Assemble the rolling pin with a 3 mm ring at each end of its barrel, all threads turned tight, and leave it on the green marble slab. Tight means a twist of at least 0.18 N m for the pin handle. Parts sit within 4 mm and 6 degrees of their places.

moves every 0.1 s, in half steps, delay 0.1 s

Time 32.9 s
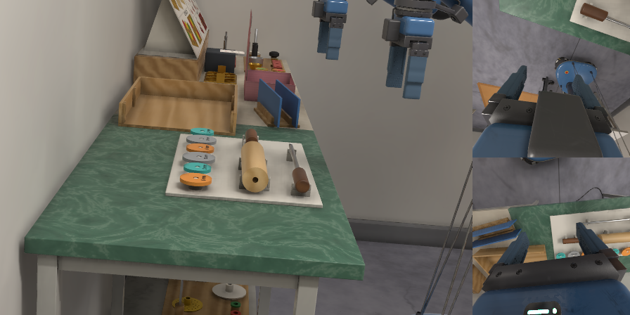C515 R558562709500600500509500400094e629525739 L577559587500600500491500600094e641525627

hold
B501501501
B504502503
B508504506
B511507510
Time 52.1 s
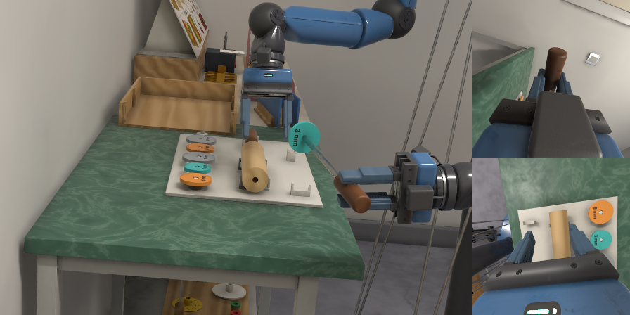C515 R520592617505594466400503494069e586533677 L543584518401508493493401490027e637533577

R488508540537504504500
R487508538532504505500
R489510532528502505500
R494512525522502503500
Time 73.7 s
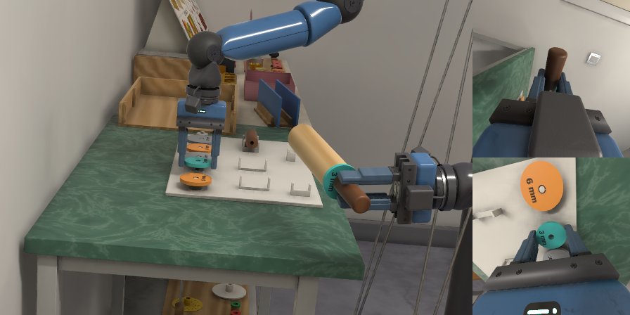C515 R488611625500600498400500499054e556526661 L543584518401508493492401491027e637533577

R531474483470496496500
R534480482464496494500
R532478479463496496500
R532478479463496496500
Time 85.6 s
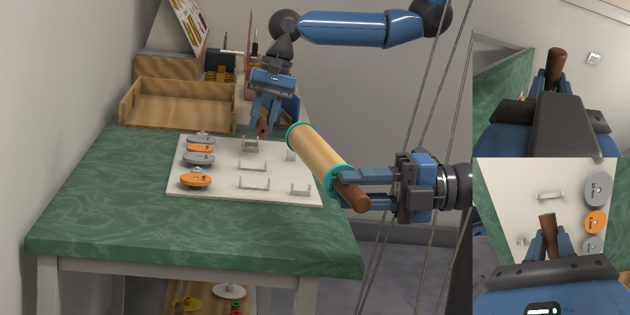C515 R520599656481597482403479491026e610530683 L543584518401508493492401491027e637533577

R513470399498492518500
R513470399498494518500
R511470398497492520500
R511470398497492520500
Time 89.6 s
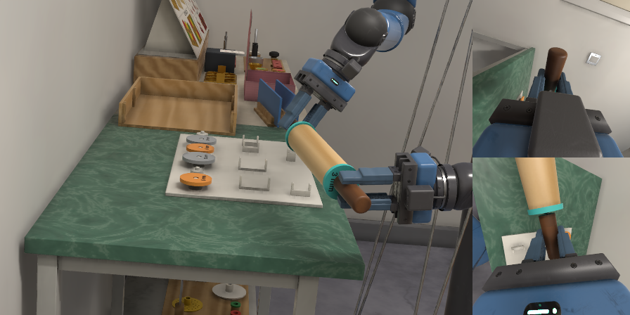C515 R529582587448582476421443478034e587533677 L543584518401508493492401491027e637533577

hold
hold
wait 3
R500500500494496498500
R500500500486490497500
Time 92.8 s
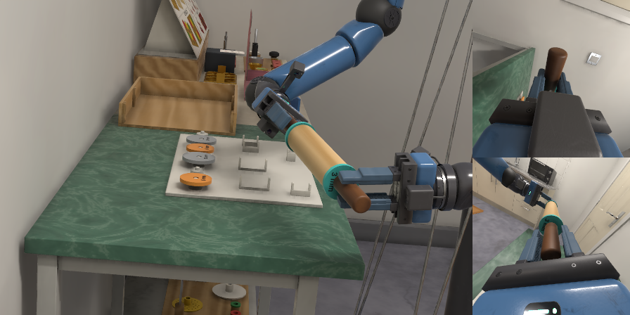C515 R532580584522507403421443478040e578533673 L543584518401508493492401491027e637533577

hold
hold
R500498500
hold
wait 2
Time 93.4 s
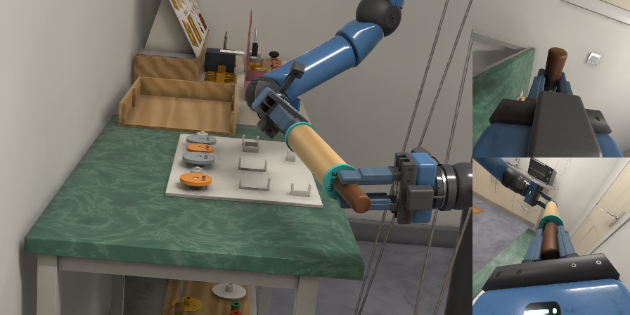C515 R532580584522507403421443478027e578533673 L543584518401508493492401491027e637533577

hold
R502500501506502477500
R502500501516504434500
R502498501521506406500
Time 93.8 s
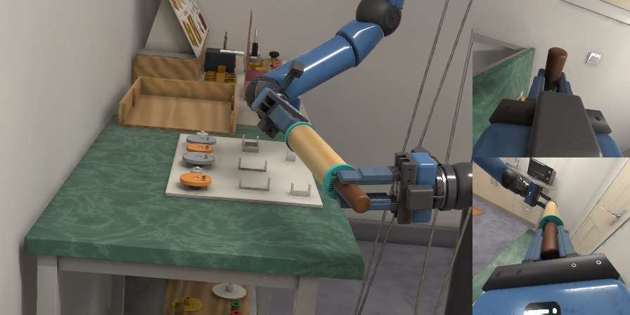C515 R532580584522507403417449478027e578533673 L543584518401508493492401491027e637533577

R500498500525508396500
R500498500525508396500
R500500500525506396500
R502500501525506396500
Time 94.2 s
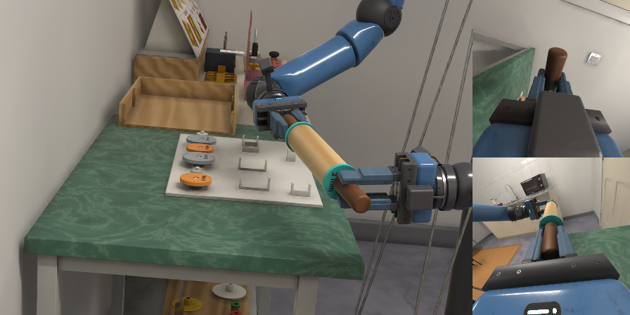C515 R532580584522506403405524480027e579533673 L543584518401508493492401491027e637533577

R502500501525508395500
R503498499525508395500
R501498498525506396500
R500500500525506396500
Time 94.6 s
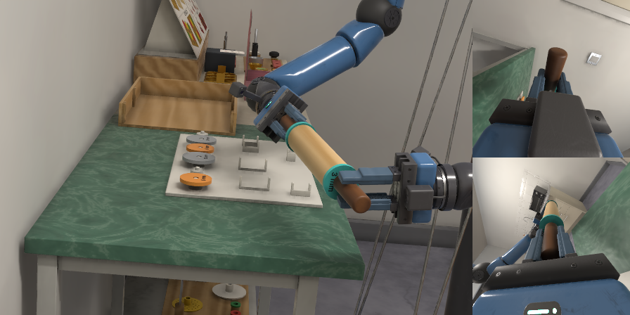C515 R532580584522506403452587495027e579533673 L543584518401508493492401491027e637533577

R502500501525506396500
R502498501519504420500
R503498499511502461500
R503500499503500491500
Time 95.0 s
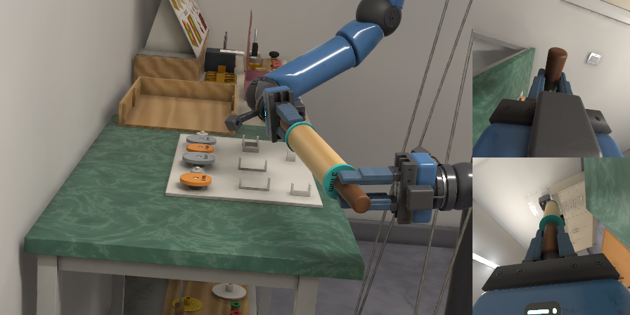C515 R532580584522506403522597511027e578533673 L543584518401508493492401491027e637533577

R502500501
hold
R500500500500500500510
hold
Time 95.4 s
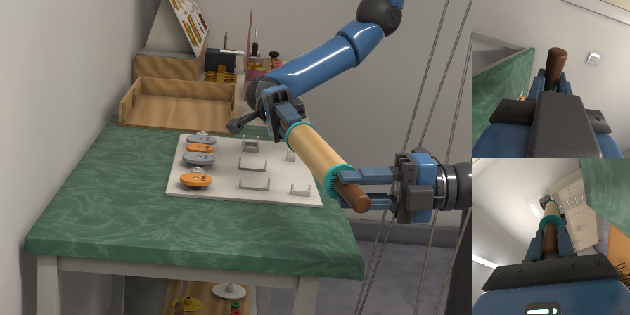C515 R532580584522507403526596512027e579533673 L543584518401508493492401491027e637533577

hold
R503498499
hold
hold
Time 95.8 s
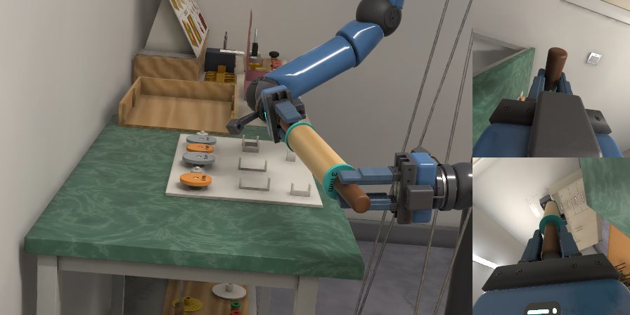C515 R532580584522506403526596512037e579533673 L543584518401508493492401491027e637533577

R499500502494498523500
R499500502484494564500
R500498500479494592500
R500498500477494600500
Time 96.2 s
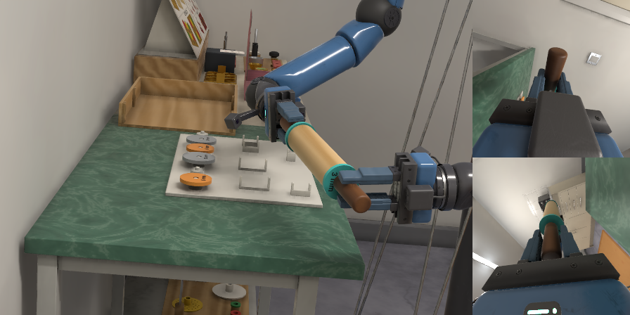C515 R532580584522507403494600505037e579533673 L543584518401508493492401491027e637533577

R502500501477492600500
R501500503477492600500
R501498503474494601500
R502498501474494601500
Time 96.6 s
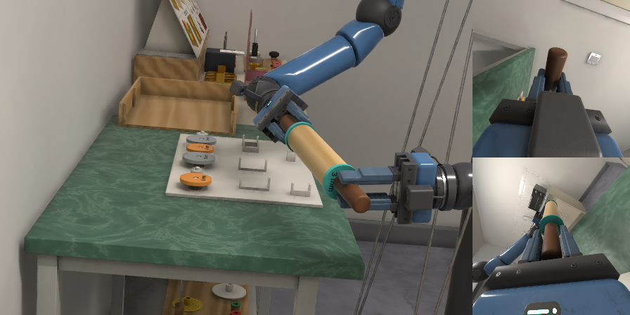C515 R532580584522507403434574490037e578533673 L543584518401508493492401491027e637533577

R500500500477494600500
R500500500477492600500
R500500500476492602500
R502498501476494602500
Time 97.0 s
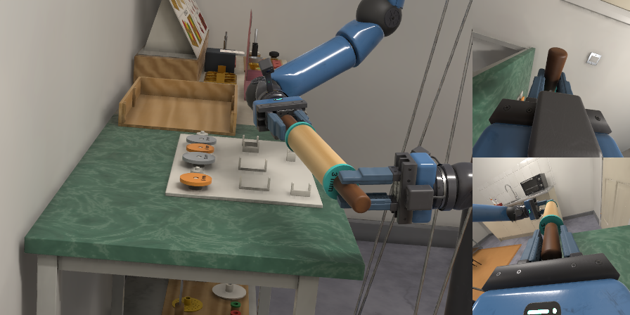C515 R532580584522507403403494477037e578533673 L543584518401508493492401491027e637533577

R502498501476494602500
R502498501477492600500
R499500502477492600500
R499500502476494602500
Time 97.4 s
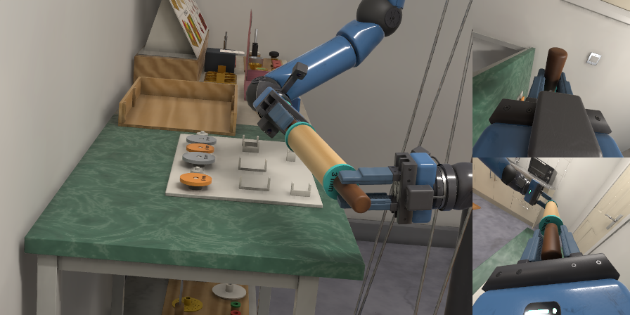C515 R532580584522507403437425480037e579533673 L543584518401508493492401491027e637533577

R500500500476494602500
R502498501477492600500
R502498501477492600500
R500500500477492600500
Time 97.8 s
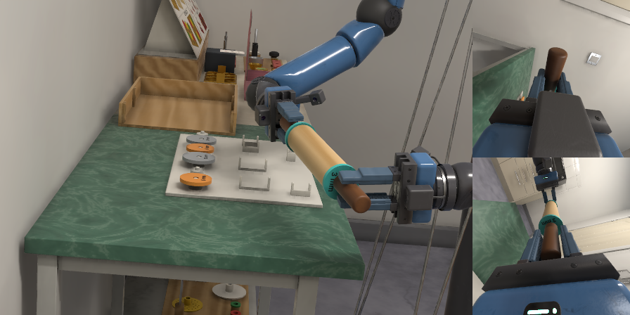C515 R532580584522507403499400493037e579533673 L543584518401508493492401491027e637533577

R500500500477492600500
R502498501474494601500
R501498503474494601500
R501500503477492600500
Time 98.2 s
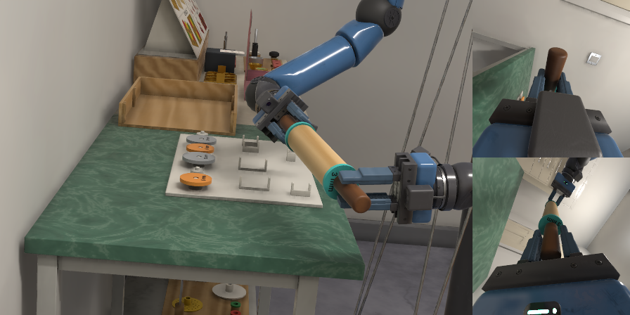C515 R532580584522506403575436513037e579533673 L543584518401508493492401491027e637533577

R500498500477492600500
R500498500476494602500
R500500500476494602500
R502500501477494600500
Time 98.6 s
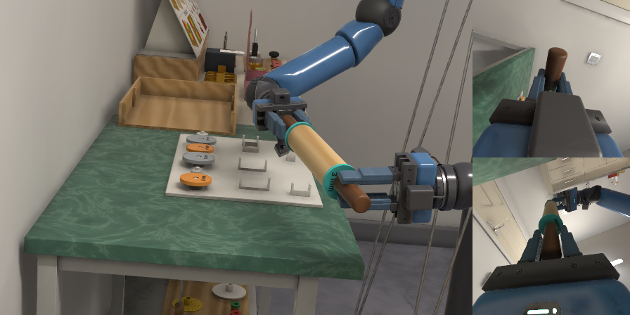C515 R532580584522506403597499522037e578533673 L543584518401508493492401491027e637533577

R502498501477494600500
R502498501476492602500
R502500501482494578500
R499500502490498537500
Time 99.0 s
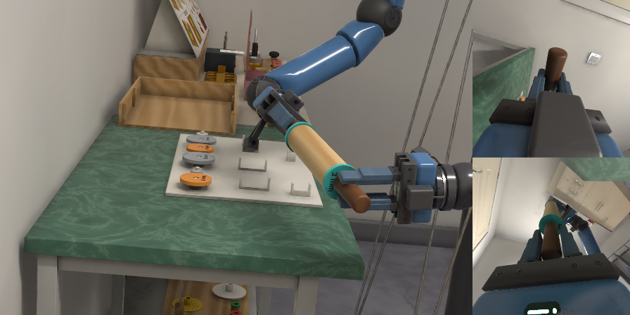C515 R532580584522507403568571520037e579533673 L543584518401508493492401491027e637533577

hold
R500498500500500500500
R502498501501500498463
R502500501
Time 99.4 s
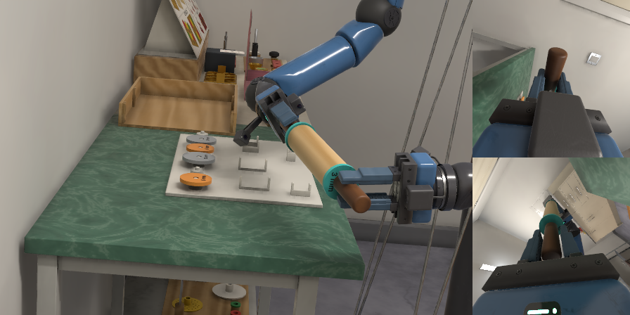C515 R532580584522506403555582518037e578533673 L543584518401508493492401491027e637533577

R500500500500500500500
R500498500
hold
hold
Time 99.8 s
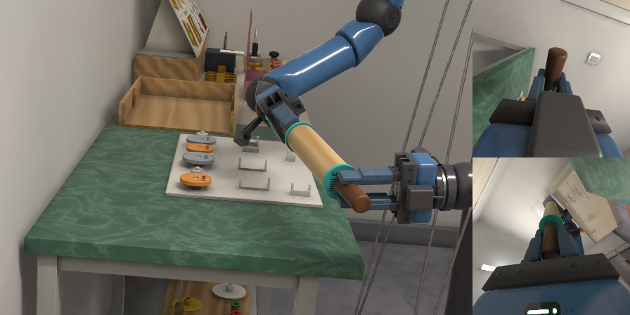C515 R532580584522506403555581518027e578533673 L543584518401508493492401491027e637533577

R502500501506502477500
R502500501516504436500
R500498500522506410500
R500498500523506402500
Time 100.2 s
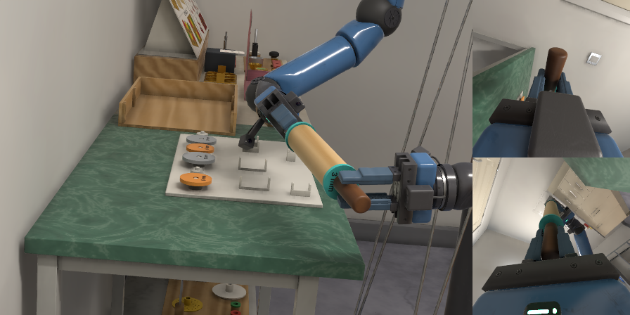C515 R532580584522507403579558522027e578533673 L543584518401508493492401491027e637533577

R502500501523506400500
R502500501524506398500
R502498501524506398500
R502498501523506400500
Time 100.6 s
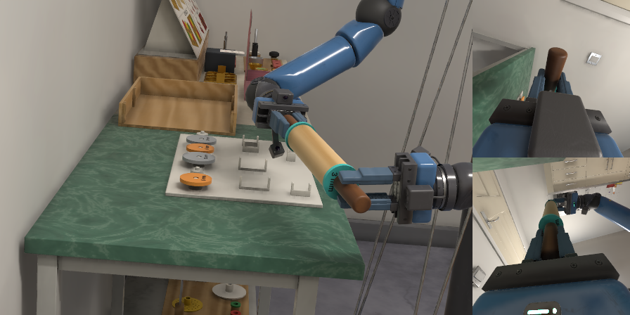C515 R532580584522506403596483521027e578533673 L543584518401508493492401491027e637533577

R500498500523506400500
R500500500524506398500
R502500501524506398500
R502498501523506400500
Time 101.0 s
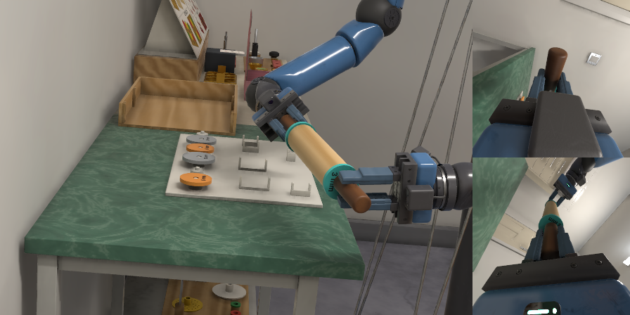C515 R532580584522506403557418508027e578533673 L543584518401508493492401491027e637533577

R502498501523506400500
R502498501524506398500
R502500501524506398500
R500500500523506400500
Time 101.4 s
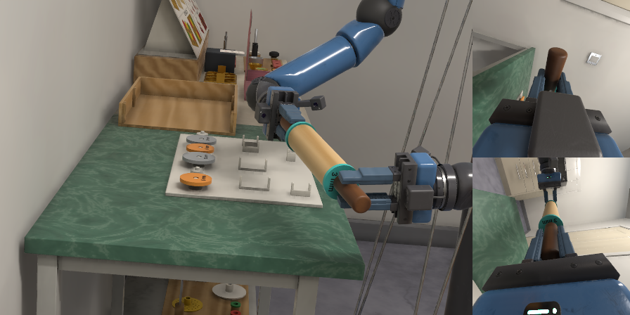C515 R532580584522506403493401492027e579533673 L543584518401508493492401491027e637533577

R500500500523506400500
R502498501523506400500
R502498501524506398500
R502498501524506398500
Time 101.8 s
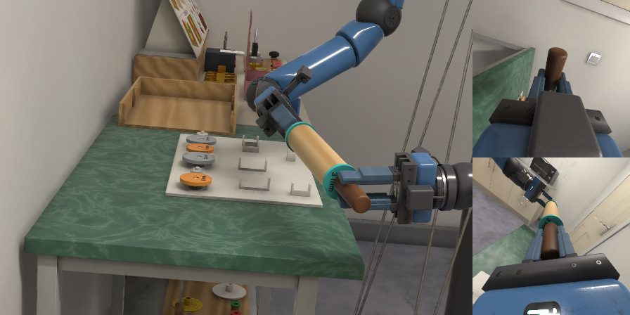C515 R532580584522507403426436479027e579533673 L543584518401508493492401491027e637533577

R502500501523506400500
R502500501523506400500
R500498500524506398500
R500498500524506398500
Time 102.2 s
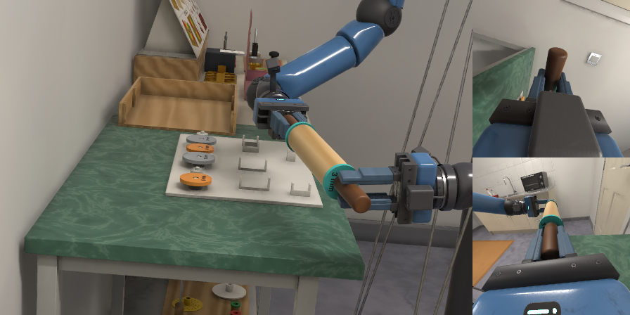C515 R532580583522507403404520480027e578533673 L543584518401508493492401491027e637533577

R502498501523506400500
R501500503523506400500
R502498501523506400500
R502498501524506398500
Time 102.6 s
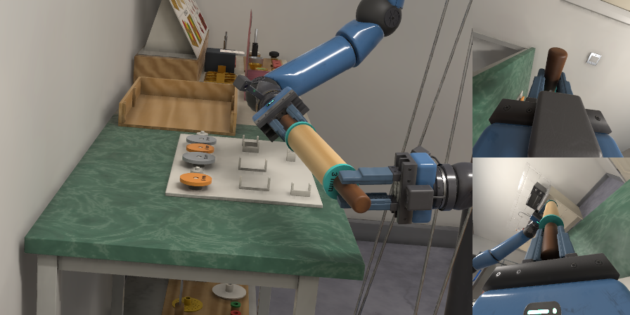C515 R532580584522507403438578491027e578533673 L543584518401508493492401491027e637533577

R500498500524506398500
R500500500524506398500
R502498501518506422500
R501498503508502465500
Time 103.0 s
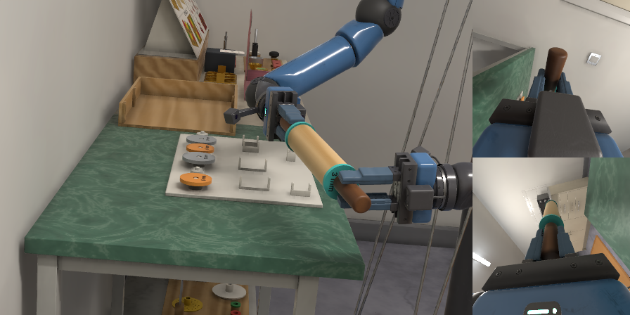C515 R532580583522507403510599509027e578533672 L543584518401508493492401491027e637533577

R500498500503500492500
hold
R502500501
hold
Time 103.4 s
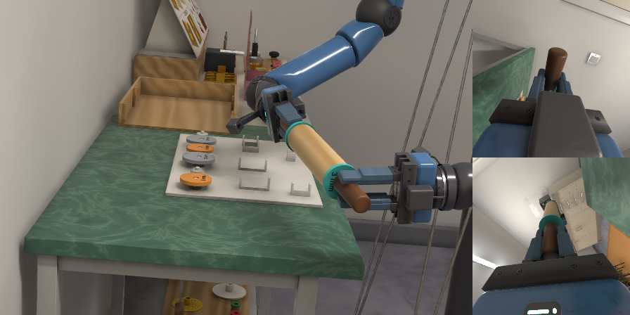C515 R532580583522507403526596513027e578533673 L543584518401508493492401491027e637533577

hold
R501500503
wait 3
R502500501500500500510
hold
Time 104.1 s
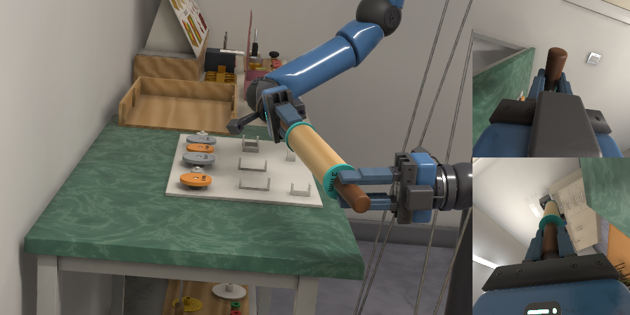C515 R532580584522506403526596512027e578533673 L543584518401508493492401491027e637533577

hold
hold
R499498502494498523500
R500498500484496564500
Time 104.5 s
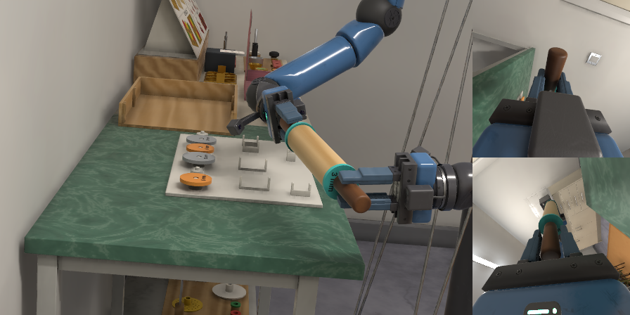C515 R532580584522506403519598511037e578533673 L543584518401508493492401491027e637533577

R500500500479494592500
R502500501477492600500
R502498501477492600500
R500498500477494600500
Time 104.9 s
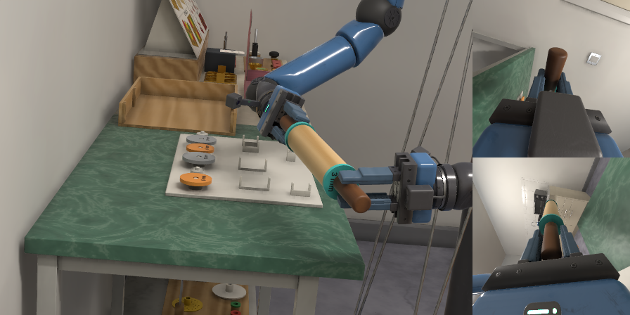C515 R532580583522507403449586494037e578533673 L543584518401508493492401491027e637533577

R499500502475494599500
R501500503475492599500
R500498500476492602500
R500498500476494602500
